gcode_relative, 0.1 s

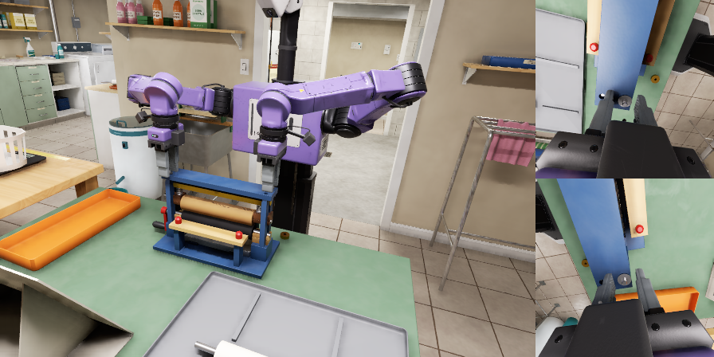R 513 -159 232, 0 0 -100, 100 7 0, 34. L 461 121 231, 0 0 -100, -100 -6 0, 34. Base. Camera 1192 385 586, -86 -32 -40, -37 93 6

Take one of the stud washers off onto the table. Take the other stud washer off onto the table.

T2 G91 G1 X0.0 Y0.0 Z0.0 A-0.1 B0.2 C0.0 S34.0
